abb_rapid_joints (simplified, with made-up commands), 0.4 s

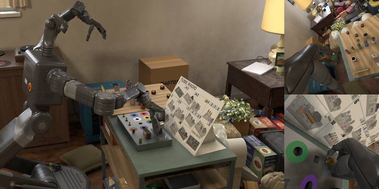R joints 91 72 -89 108 41 -81 56, 513 -467 62, -14 -36 -92, 93 -37 1, 4, tips 6 31 125, 27 56 125, 7 45 69, -10 42 61, -21 40 56. L joints 139 49 -77 111 95 -103 62, 434 192 404, 0 0 -100, -100 0 0, 96, tips 15 12 123, 21 -106 124, 4 -106 125, -13 -107 122, -28 -104 102. Torso joints 161. Base. Camera -415 -1997 1006, 44 81 -39, 88 -47 1
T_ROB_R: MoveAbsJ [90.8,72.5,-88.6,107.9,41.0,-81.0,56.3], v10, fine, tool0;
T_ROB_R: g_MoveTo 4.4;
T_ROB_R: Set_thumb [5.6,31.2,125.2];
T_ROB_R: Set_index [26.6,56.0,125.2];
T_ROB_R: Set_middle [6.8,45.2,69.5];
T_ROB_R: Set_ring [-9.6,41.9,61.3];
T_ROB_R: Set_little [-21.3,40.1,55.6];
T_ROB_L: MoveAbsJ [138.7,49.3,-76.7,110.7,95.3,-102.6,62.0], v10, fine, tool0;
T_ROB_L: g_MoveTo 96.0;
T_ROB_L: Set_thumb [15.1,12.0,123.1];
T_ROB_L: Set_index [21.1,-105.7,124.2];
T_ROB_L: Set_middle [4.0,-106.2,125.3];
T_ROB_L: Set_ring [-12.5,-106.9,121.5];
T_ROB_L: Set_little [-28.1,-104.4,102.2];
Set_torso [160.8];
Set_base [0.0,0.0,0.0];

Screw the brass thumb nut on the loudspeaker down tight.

T_ROB_R: MoveAbsJ [90.8,72.5,-88.6,107.9,40.9,-81.1,56.3], v10, fine, tool0;
T_ROB_R: g_MoveTo 0.0;
T_ROB_R: Set_thumb [19.3,44.6,120.0];
T_ROB_R: Set_index [19.4,47.1,120.3];
T_ROB_R: Set_middle [6.8,45.2,68.6];
T_ROB_R: Set_ring [-9.6,41.9,61.4];
T_ROB_R: Set_little [-20.7,40.2,54.9];
T_ROB_L: MoveAbsJ [138.8,49.3,-76.6,110.7,95.3,-102.7,62.1], v10, fine, tool0;
